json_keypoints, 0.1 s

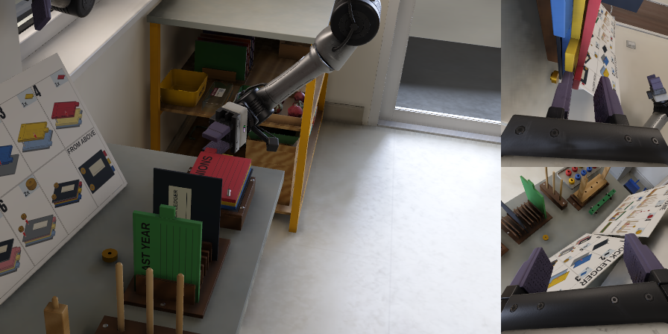R 434 -201 417, 71 42 -57, 68 -61 40, 94. L 145 72 68, 93 -34 -10, 11 0 99, 30. Base. Camera 1425 349 794, -85 -13 -51, -19 98 7
{"right": {"points": [349.3, -250.6, 485.3, 395.6, -165.8, 394.1, 473.2, -235.6, 439.8]}, "left": {"points": [32.8, 112.7, 80.1, 147.7, 71.8, 92.4, 142.2, 71.8, 42.8]}, "base": [0.0, 0.0, 0.000]}

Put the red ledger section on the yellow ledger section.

{"right": {"points": [349.1, -250.6, 485.2, 395.4, -165.7, 394.0, 473.1, -235.6, 439.8]}, "left": {"points": [19.8, 111.9, 80.3, 134.3, 71.0, 88.5, 129.6, 71.0, 46.8]}, "base": [-0.1, 0.0, 0.000]}
